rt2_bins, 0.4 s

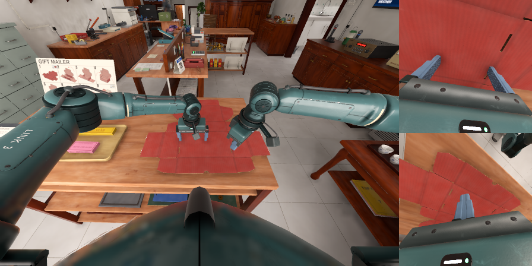R 412 -126 109, 9 14 -99, -71 70 3, 0. L 535 31 16, 14 0 -99, 0 100 0, 110. Base. Head 0 46. Camera 108 0 485, 70 0 -71, 0 -100 0

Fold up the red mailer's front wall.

0 110 128 118 118 131 178 255 128 128 128 128 128 128 0 128 128 128 128 128
